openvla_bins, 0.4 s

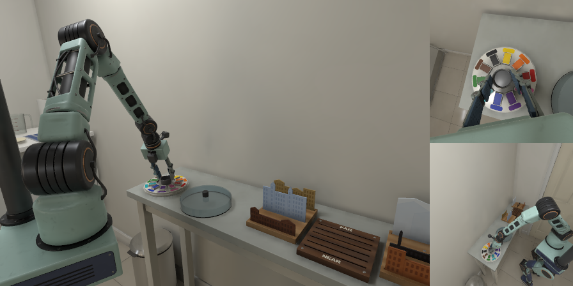R -220 140 1146, 13 75 65, 98 2 -21, 50. Base. Camera 504, -4 -96 -28

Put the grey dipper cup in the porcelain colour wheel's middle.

128 134 130 128 128 128 84 128 128 128
